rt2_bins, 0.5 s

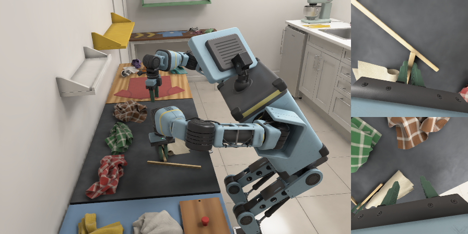R 563 -272 961, -1 -2 -100, -34 -94 2, 55. L 532 98 822, -2 8 -100, 98 18 0, 11. Base. Camera 517 1195 1600, -4 -88 -46, -100 7 -4

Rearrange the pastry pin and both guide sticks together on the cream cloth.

0 128 128 128 128 128 128 127 120 126 127 128 128 128 238 128 128 128
